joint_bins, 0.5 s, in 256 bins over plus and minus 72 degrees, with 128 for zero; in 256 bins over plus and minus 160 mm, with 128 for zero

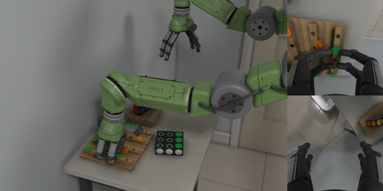R joints 9 -26 85 55 118 150 59, 460 -260 966, 0 0 -100, 65 76 0, 126, tips 18 -74 147, 18 74 147, -18 74 147, -18 -74 147. L joints 3 -8 56 43 31 -101 -59, 548 223 808, 14 1 -99, -4 100 0, 17, tips 19 18 130, 18 -15 130, -18 -10 128, -18 11 128. Torso joints 750. Base. Camera 156 949 1518, 31 -80 -52, -94 -35 -2

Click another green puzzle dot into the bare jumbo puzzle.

128 128 128 128 128 128 128 255 128 128 128 128 128 128 128 128 128 128 128 128 128 124 135 130 131 121 132 4 128 127 128 128 129 128 128 128 128 128 128 128 128 128 128 128
